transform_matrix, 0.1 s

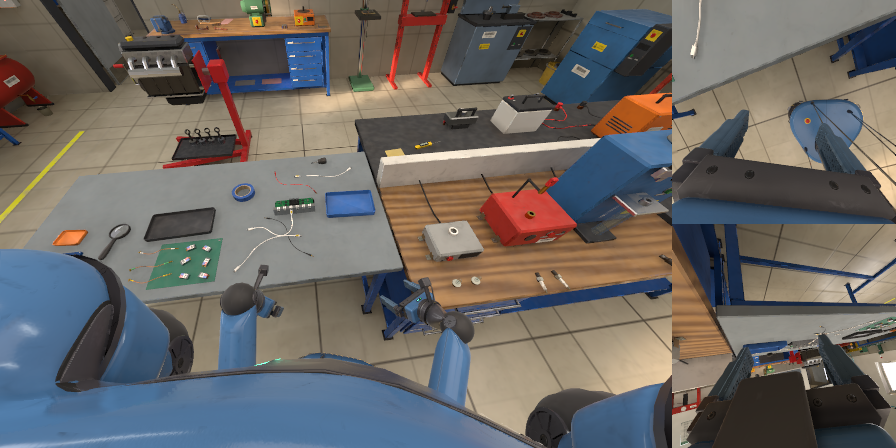R 386 -147 125, 54 53 -65, -67 74 4, 94. L 271 269 141, 23 6 -97, -22 -97 -11, 94. Base. Camera 99 11 873, 58 10 -81, 16 -99 0
right matrix: -0.505 -0.673 0.540 0.386 -0.415 0.738 0.531 -0.147 -0.757 0.044 -0.652 0.125; gripper: 0.094
left matrix: 0.948 -0.223 0.225 0.271 -0.242 -0.968 0.062 0.269 0.205 -0.113 -0.972 0.141; gripper: 0.094
base: 0.000 0.000 0.000

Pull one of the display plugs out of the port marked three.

right matrix: -0.507 -0.673 0.539 0.388 -0.416 0.738 0.531 -0.146 -0.755 0.045 -0.654 0.125
left matrix: 0.949 -0.223 0.223 0.273 -0.242 -0.968 0.061 0.269 0.203 -0.112 -0.973 0.140
base: 0.016 0.003 0.037
